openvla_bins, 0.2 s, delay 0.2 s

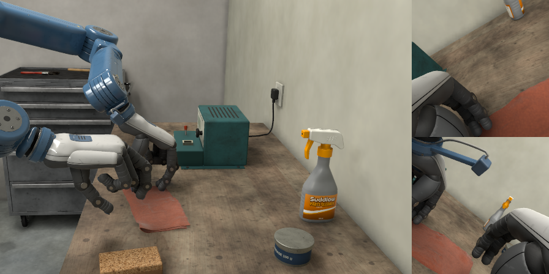R -176 126 855, 33 83 45, 87 -46 21, 50, tips 21 30 177, 34 102 178, 9 102 178, -14 57 94, -30 55 84. L -138 123 1081, -6 96 26, -91 5 -40, 46, tips 17 -17 178, 34 -84 179, 10 -84 178, -14 -57 94, -31 -56 85. Camera 469, 4 -95 -30

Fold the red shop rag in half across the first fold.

128 128 128 128 128 128 94 128 128 128 128 128 128 128 128 128 128 128 128 128 128 128 129 125 127 128 128 127 100 128 128 128 128 128 128 128 128 128 128 128 128 128 128 128
